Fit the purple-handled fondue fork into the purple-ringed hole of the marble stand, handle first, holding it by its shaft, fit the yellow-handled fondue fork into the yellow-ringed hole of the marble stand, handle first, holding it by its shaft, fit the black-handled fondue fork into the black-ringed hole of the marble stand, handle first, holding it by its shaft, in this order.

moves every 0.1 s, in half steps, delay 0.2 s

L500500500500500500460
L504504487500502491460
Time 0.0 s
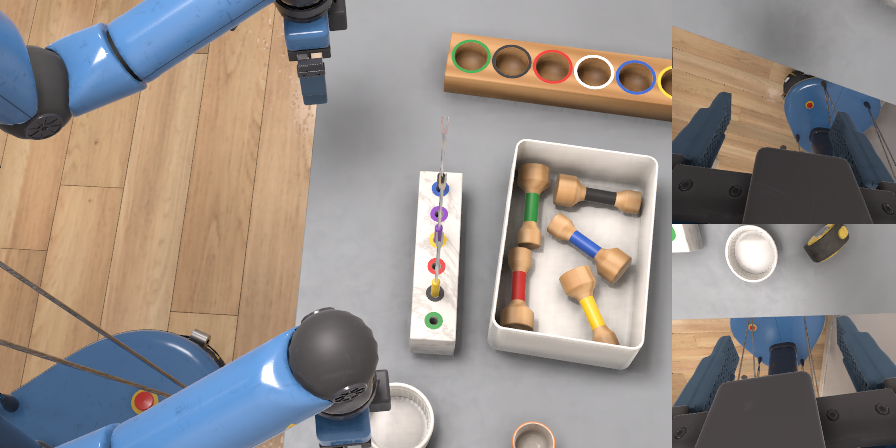C566 R483780323500600500508500400094e412746296 L473790438500600500508500400094e402746404

L510510468500504478460
L514514448500504469500
L516518431501506466500
L521522422500506464460
L524524416498506465460
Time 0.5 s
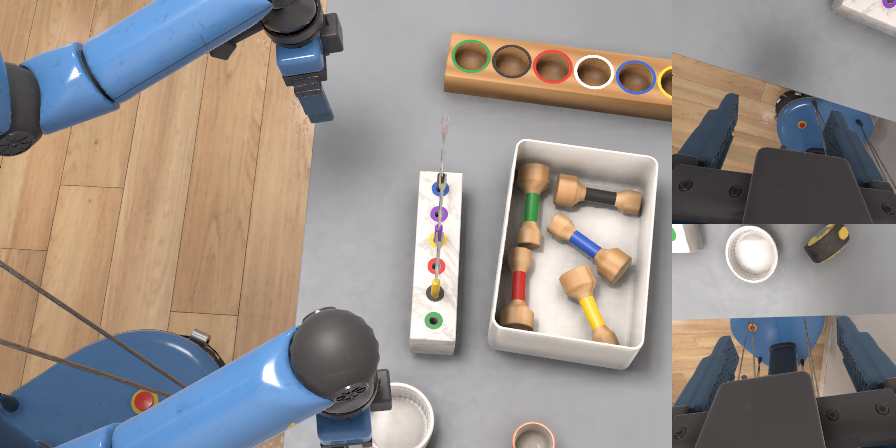C566 R483780324500600500508500400094e413746296 L475793429517598500505499400074e394747400

L527526417498506465469
L531528416500506464500
L536532421501506466500
L542532424499506467500
L547532438498506465500
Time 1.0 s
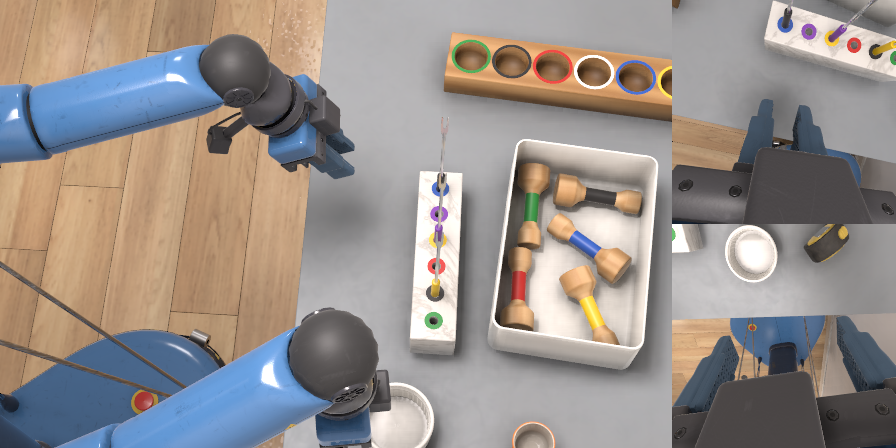C566 R483780323500600500508500400094e412746296 L483800406548588498499499400022e377748395

L550530457500506464500
L547522474500506464500
L540514486498506465500
L525508496498504474500
hold
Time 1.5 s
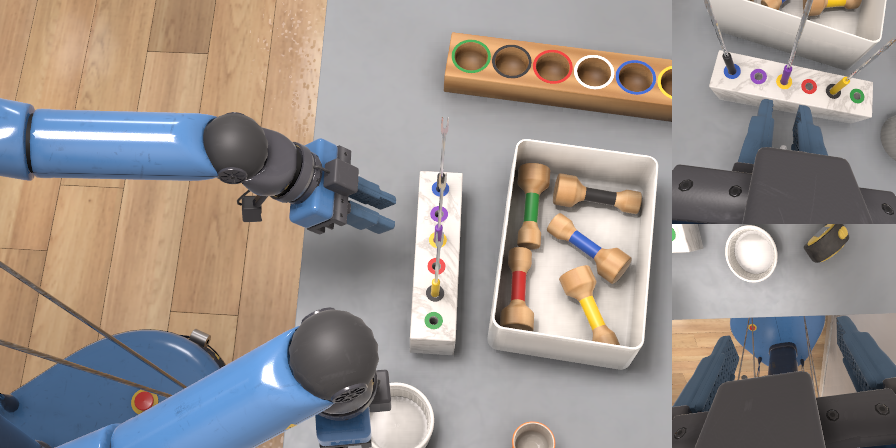C566 R483780323500600500508500400094e412746296 L496808394573568495493500400022e375747396

L500500500501500497500
L500498500
hold
L512500501
L529502499
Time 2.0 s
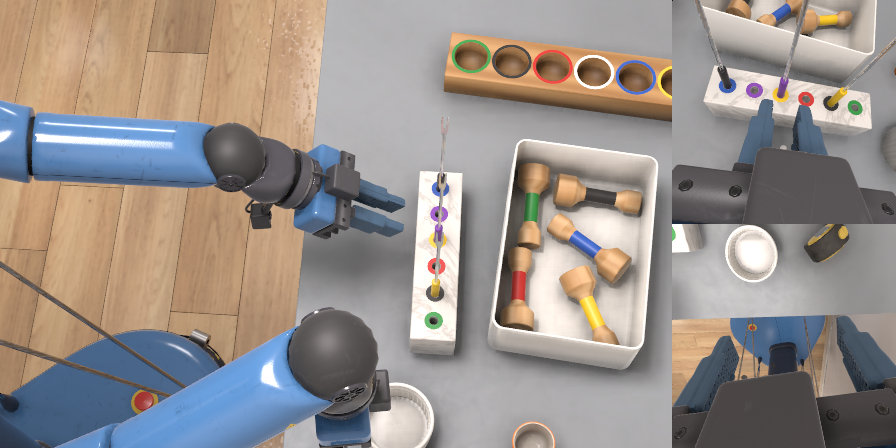C566 R483780324500600500508500400094e412746296 L498808394579562494492500400022e376747396

L544500498
L554500495
L554502495
L546500497
L530498498
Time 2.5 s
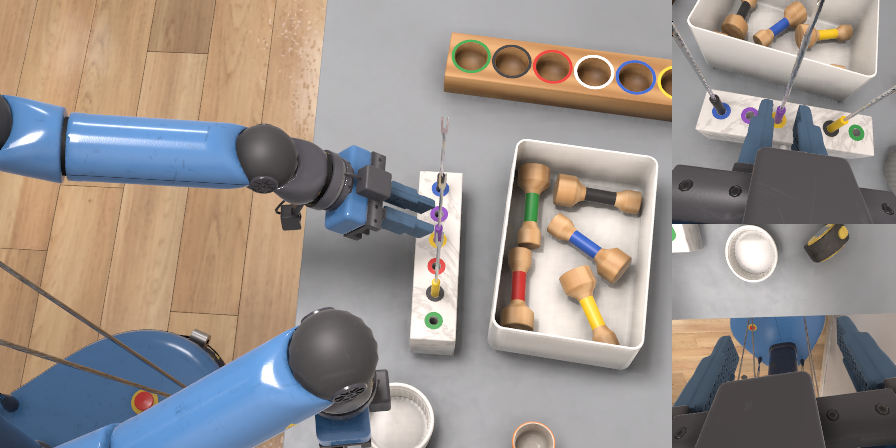C566 R483780324500600500508500400094e412746296 L510809393579562494492500400022e388748396

L517498498
L508500498
L504500498
hold
L500498500500500500478
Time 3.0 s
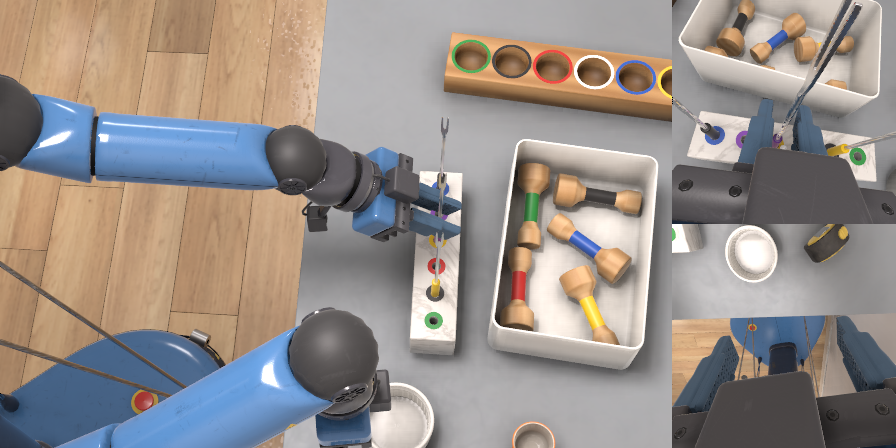C566 R483780324500600500508500400094e412746296 L515809392578562494492500400022e393748396

hold
hold
hold
hold
hold
hold
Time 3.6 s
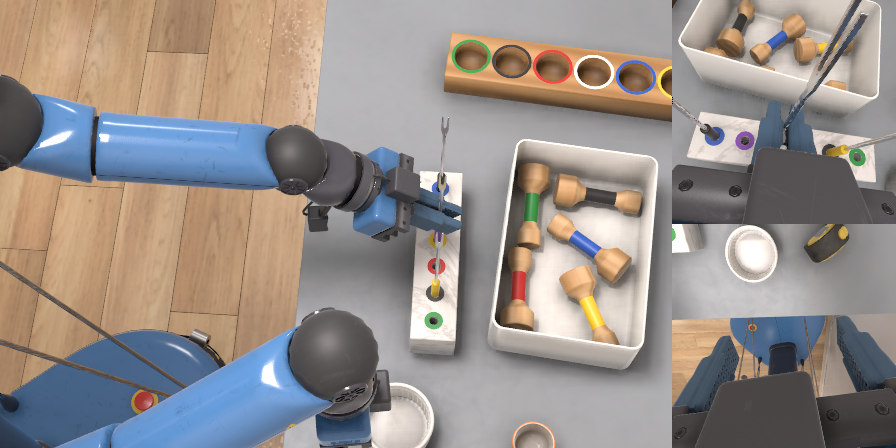C566 R483780324500600500508500400094e412746296 L515808392578562494492500400007e393748396

hold
L500488500
L500474500
L498460501
L498452501
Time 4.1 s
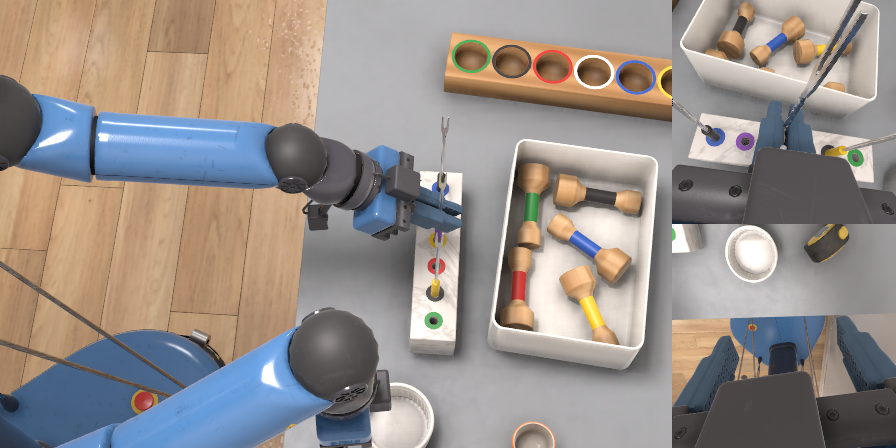C566 R483780324500600500508500400094e412746296 L515807392579562494492500400007e393748396

L500452500
L501454502
L502464513
L502476526
L503490537
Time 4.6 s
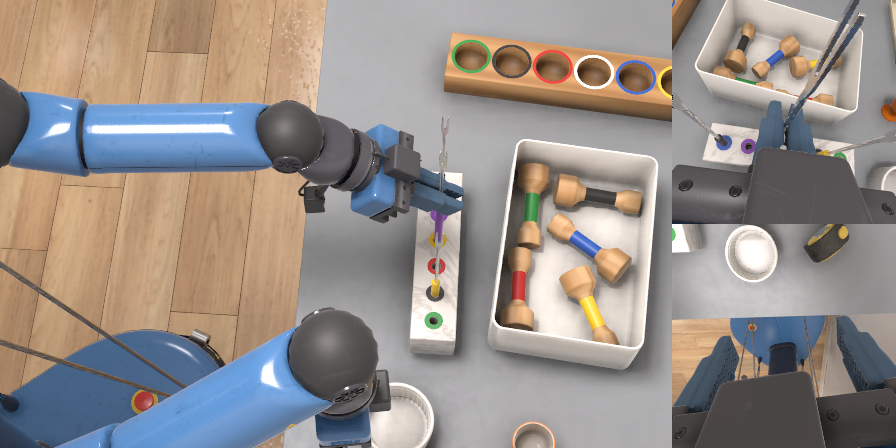C566 R483780323500600500508500400094e412746296 L515794393578562494492500400007e390748396

L501502538
L500510527
L500514513
hold
L500502500
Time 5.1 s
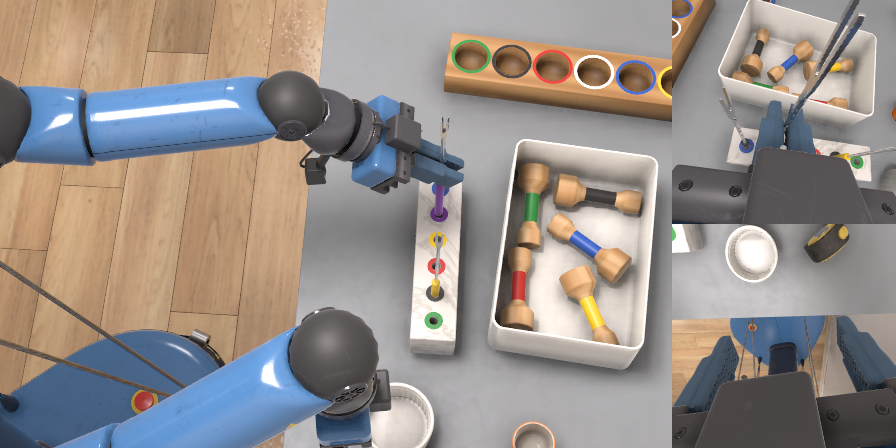C566 R483780324500600500508500400094e412746296 L515794401578562494492500400007e390748397

L500500500
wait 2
L500502500
L500506500
L500508500
L500508500
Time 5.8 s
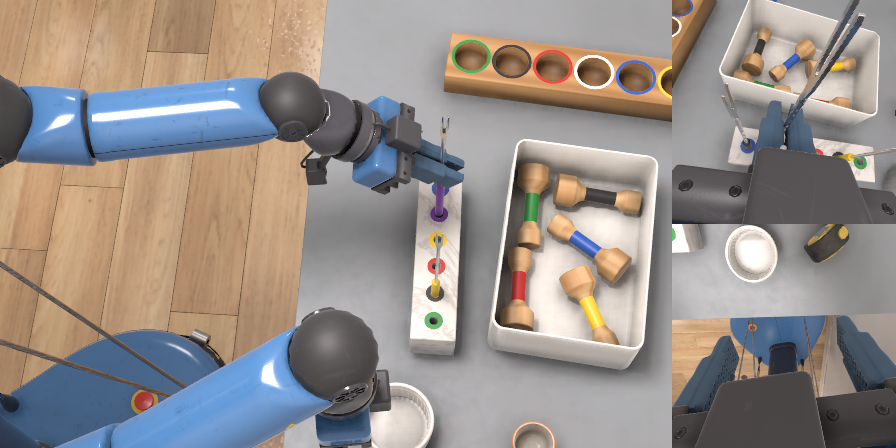C566 R483780324500600500508500400094e412746296 L516795401578562494492500400007e391748397

L500508500
L498508501
L498506501
hold
hold
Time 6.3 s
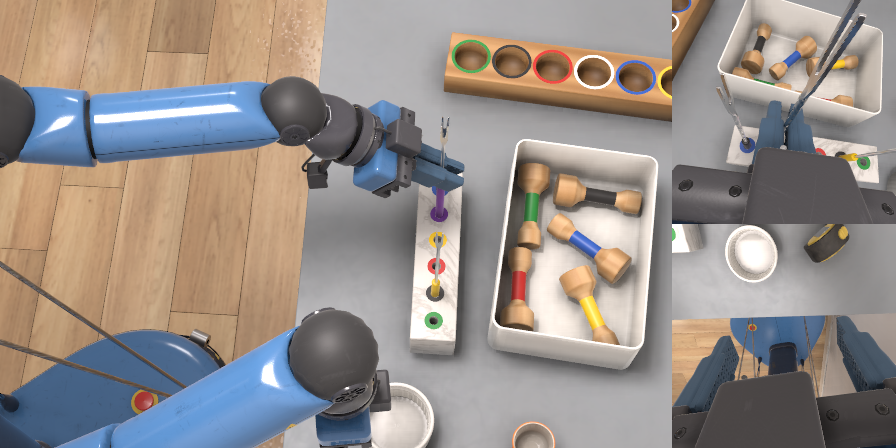C566 R483780323500600500508500400094e412746296 L516797401579562494492500400007e391748397

hold
L500510500
L502522499
L502530499
L500532500
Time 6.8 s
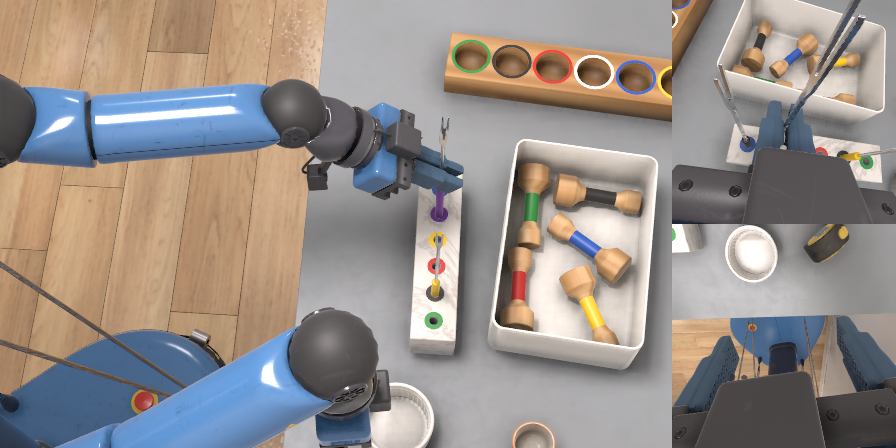C566 R483780323500600500508500400094e412746296 L516799402579562494492500400007e391748397

L500530500
L500524500
L499518498
L499512498500500500515
hold
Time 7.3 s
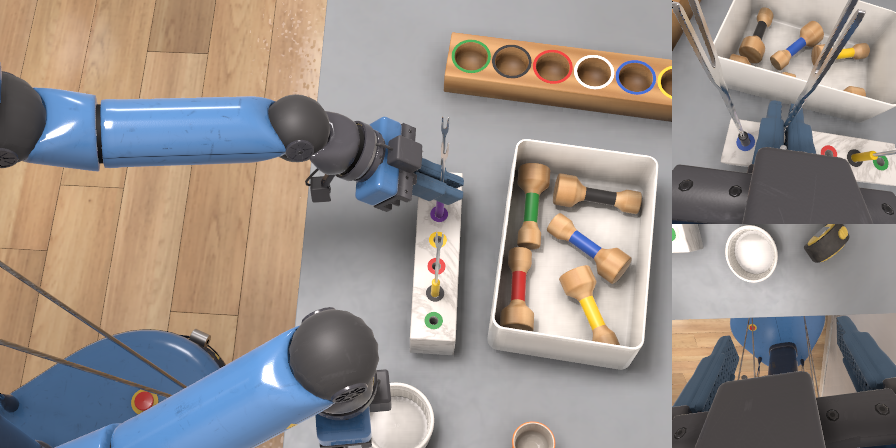C566 R483780324500600500508500400094e412746296 L516807401579562494492500400007e394748397

L500502500
hold
hold
hold
L483500502
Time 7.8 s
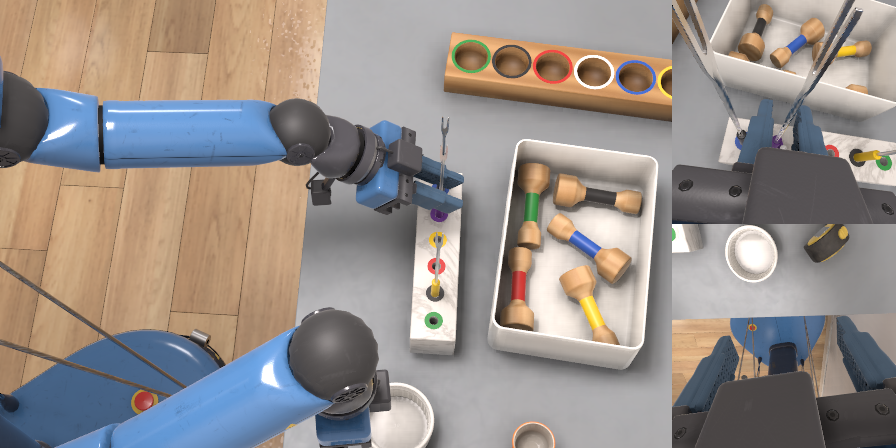C566 R483780324500600500508500400094e412746296 L516809401579562494492500400022e394747397

L466500504
L452498502
L446498496
L458500470
L474500441
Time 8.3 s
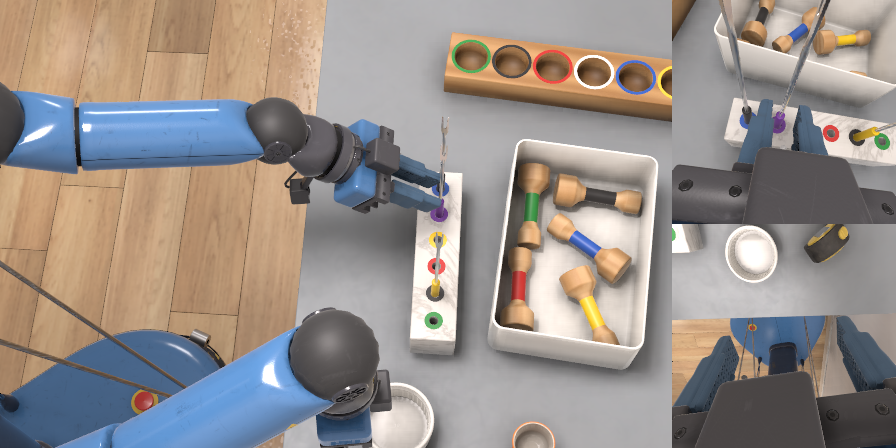C566 R483780324500600500508500400094e412746296 L508809402578562494492500400022e388748397

L485500427
L493498425
L497500432
L498500443
L497500454
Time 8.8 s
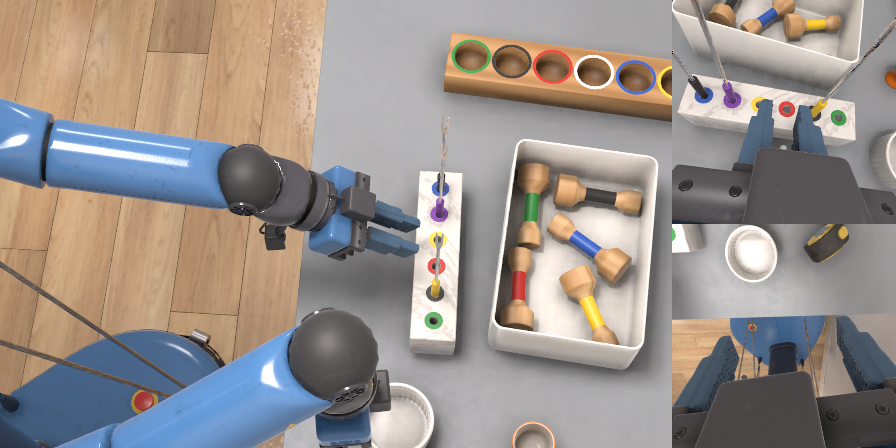C566 R483780323500600500508500400094e412746296 L502808385579562494492500400022e380748397

L498498465
L499498480
hold
hold
hold
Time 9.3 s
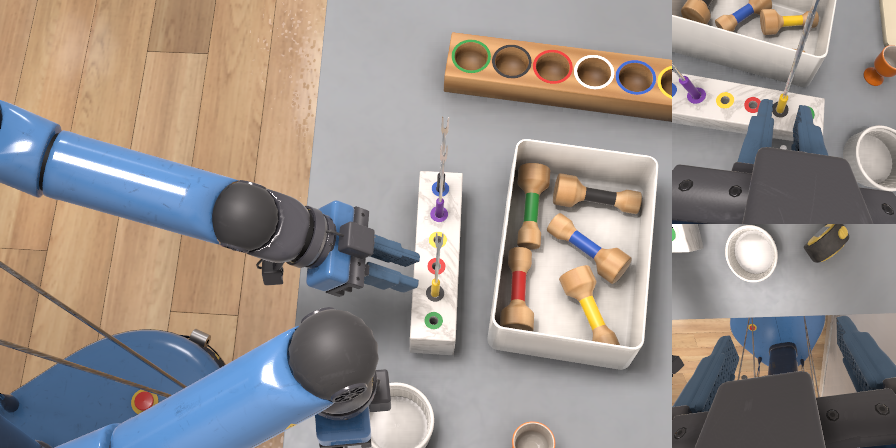C566 R483780324500600500508500400094e412746296 L502808375579562494492500400022e382748397

L520500499
L538500496
L545500495
L543500496
L532498497
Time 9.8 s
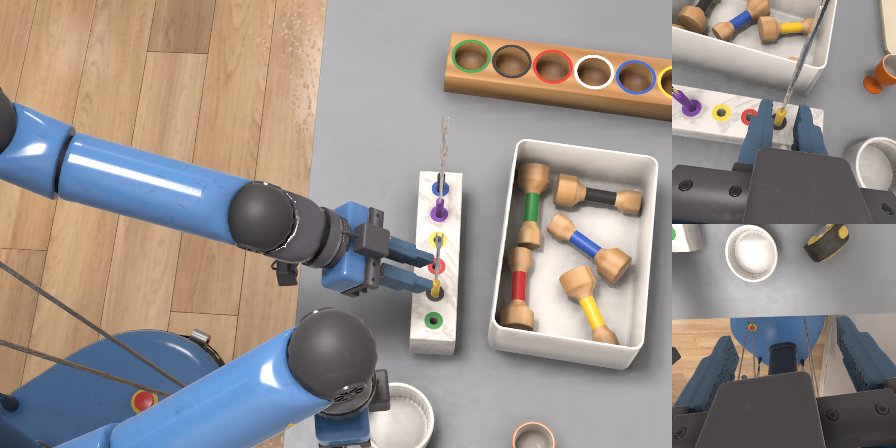C566 R483780324500600500508500400094e412746296 L507808375579561494492500400022e386748396

L520498499
hold
hold
L500500500500500500478
L500500500
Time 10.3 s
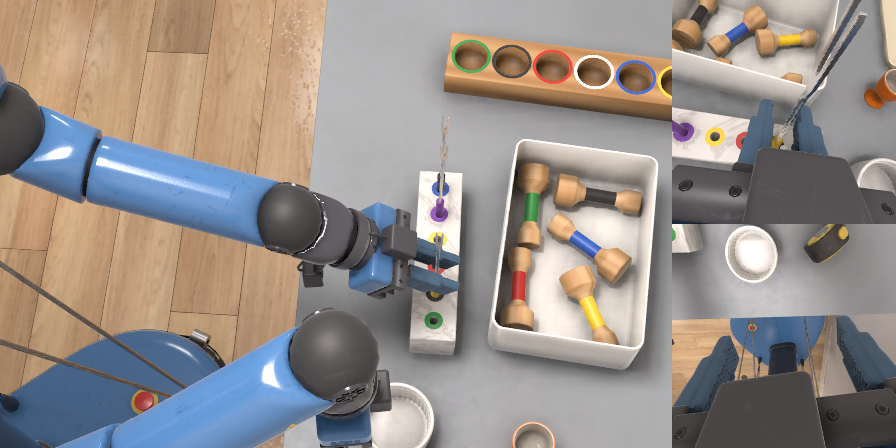C566 R483780324500600500508500400094e412746296 L514809375578562494492500400022e393748394

hold
hold
hold
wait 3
L500486500
L500472500
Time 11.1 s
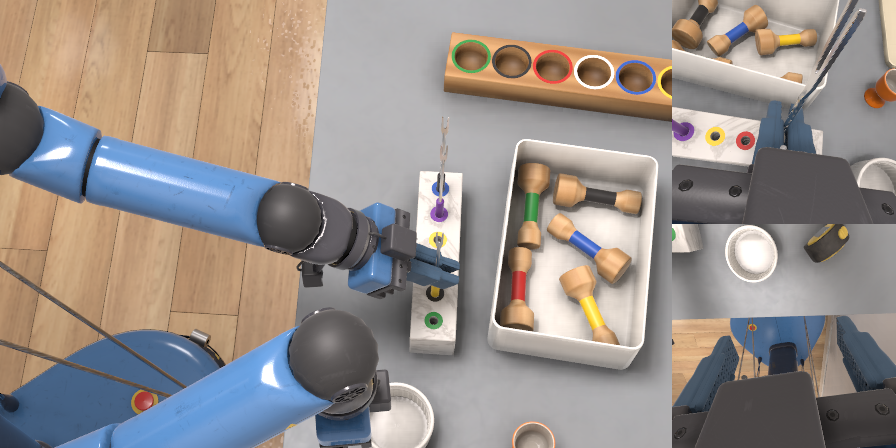C566 R483780324500600500508500400094e412746296 L514809375578562494492500400007e393748394

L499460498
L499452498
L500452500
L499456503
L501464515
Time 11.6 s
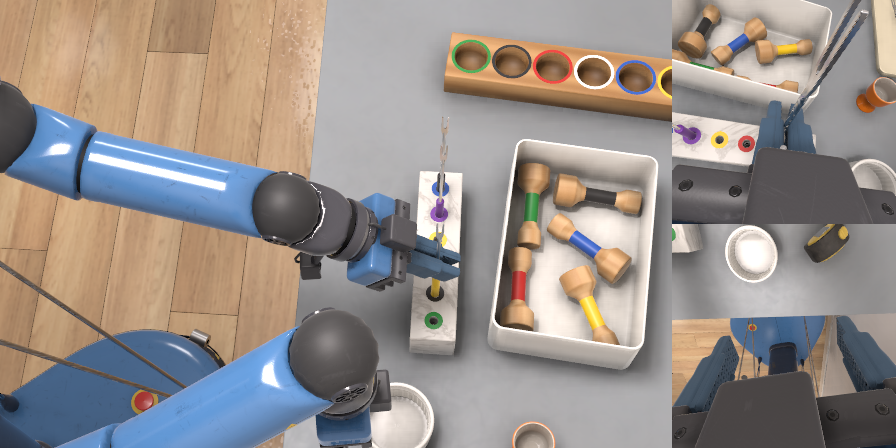C566 R483780324500600500508500400094e412746296 L514800374578562494492500400007e391748395

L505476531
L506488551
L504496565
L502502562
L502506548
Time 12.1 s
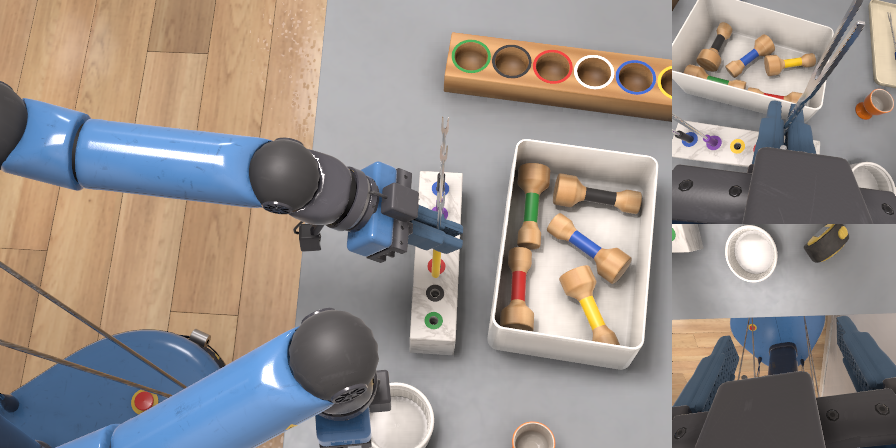C566 R483780323500600500508500400094e412746296 L514792381578562494492500400007e389748396

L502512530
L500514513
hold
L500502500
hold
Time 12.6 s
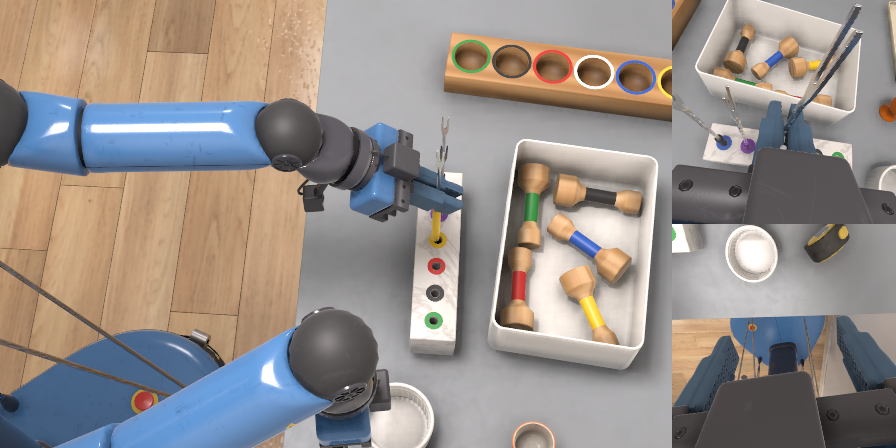C566 R483780324500600500508500400094e412746296 L515795393578562494492500400007e389748396

hold
L503496501
L506494499
hold
L502500499
L500504500
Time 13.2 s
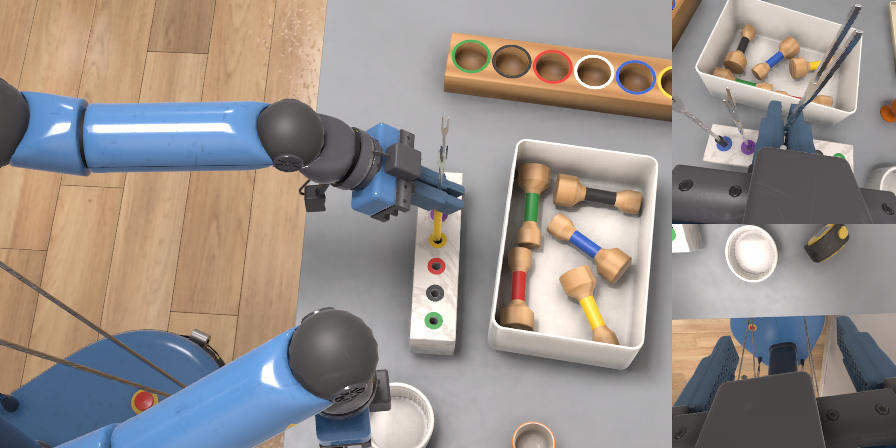C566 R483780324500600500508500400094e412746296 L515794393578562494492500400007e390748396

L500504500
L498506501
L497508499
L499510498
L500508500
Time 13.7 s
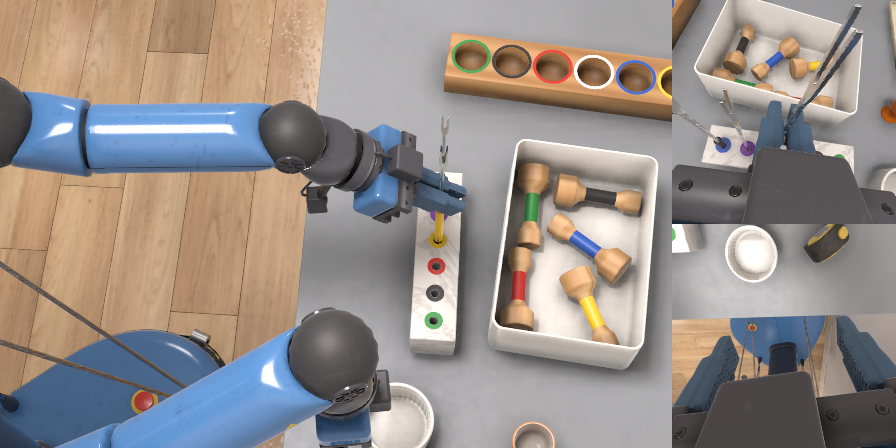C566 R483780324500600500508500400094e412746296 L516795393579562494492500400007e390748396

L500504500
hold
L500500500
hold
L500502500
L500510500
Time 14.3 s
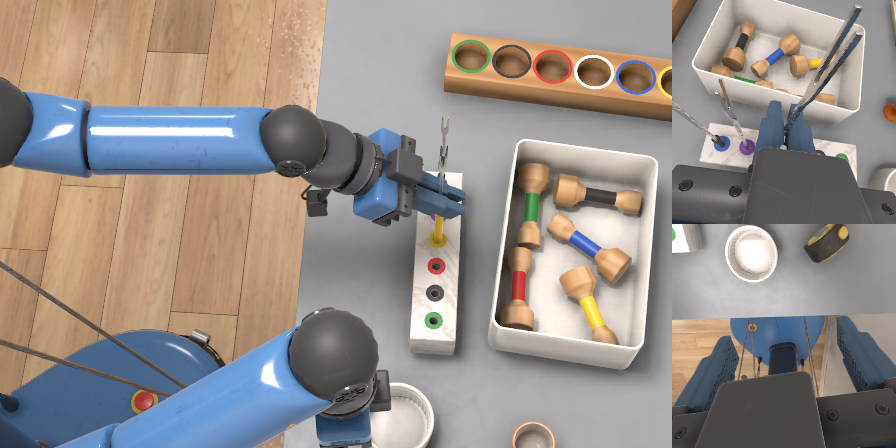C566 R483780324500600500508500400094e412746296 L516797392578562494492500400007e391748396

L502520499
L502528499
L502532499
L500530500
L500526500
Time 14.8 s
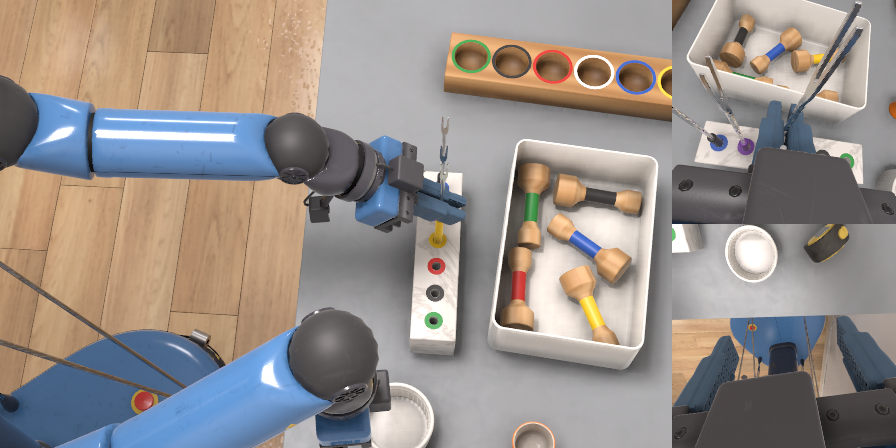C566 R483780324500600500508500400094e412746296 L516802392579562494492500400007e392748396

L500518500
L500510500500502500515
L500512500
L503504501500500500500
hold
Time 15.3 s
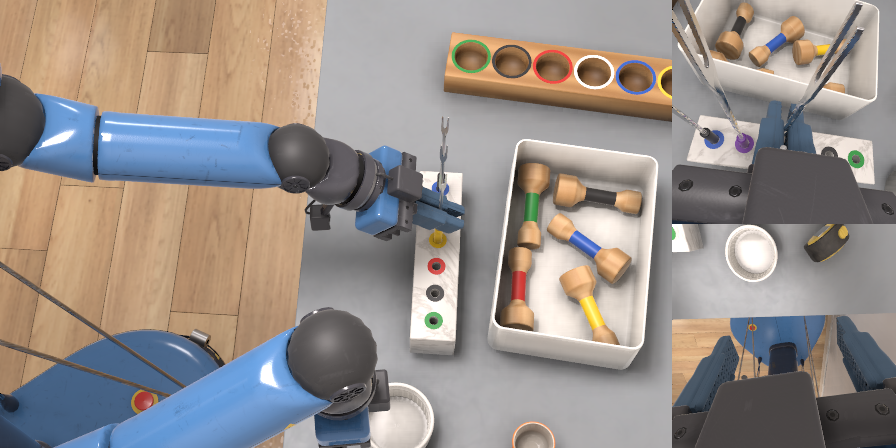C566 R483780324500600500508500400094e412746296 L516808392579562493491500400007e394747396

hold
hold
hold
hold
L483498502
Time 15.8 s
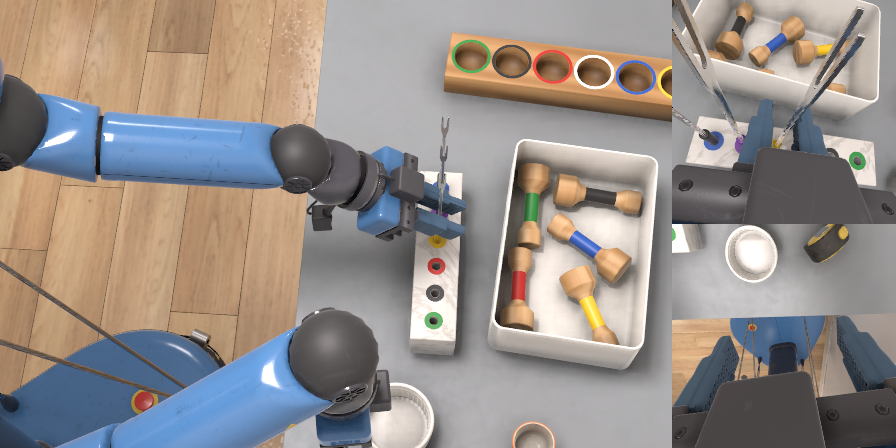C566 R483780323500600500508500400094e412746296 L516808392579562493492500400022e394747396

L466500504
L454500506
L449498510
L461498534
L480500557
